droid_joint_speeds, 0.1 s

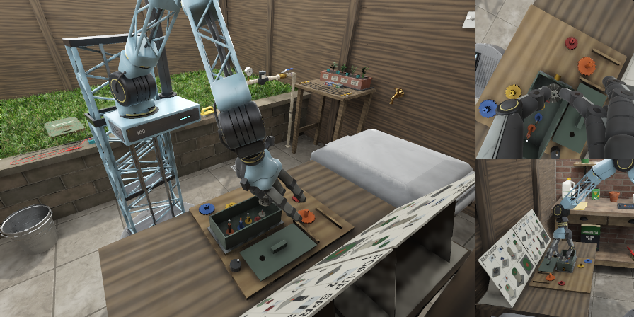R joints -11 39 -19 101 43 54 -47, 719 64 974, -5 37 -93, 97 22 4, 14, tips 0 -19 176, 30 97 176, 0 19 179, -30 108 170. Torso joints 546. Camera 1068 -360 1434, -63 57 -52, 69 73 -3

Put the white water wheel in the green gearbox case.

[0.08, 0.00, 0.06, 0.06, 0.00, 0.00, -0.20, 1.00, 0.000, 0.000, 0.000, 0.000, 0.000, 0.000, 0.000, 0.000, 0.000, 0.000, 0.000, 0.000, 0.000]
